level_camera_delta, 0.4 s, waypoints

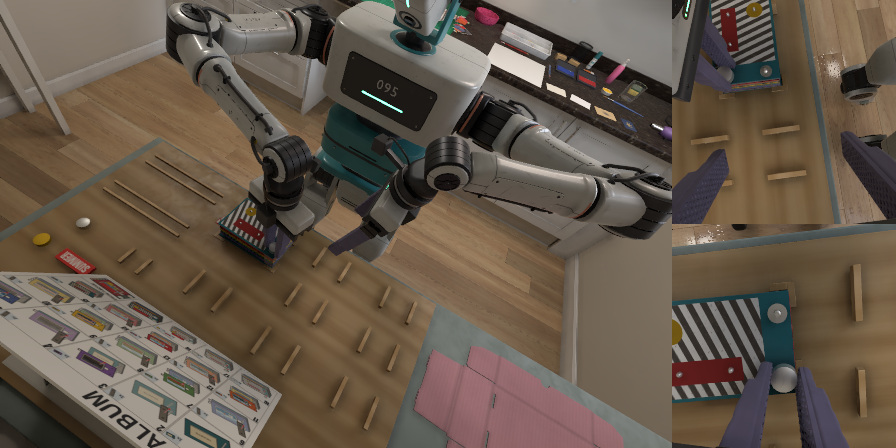R 6 613 379, 0 100 0, 73 0 -69, 24. L 150 521 387, -30 94 17, 48 -1 88, 109. Camera 684, 18 78 59, 97 -23 0

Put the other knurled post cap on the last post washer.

R500496500500500500510 L500500500
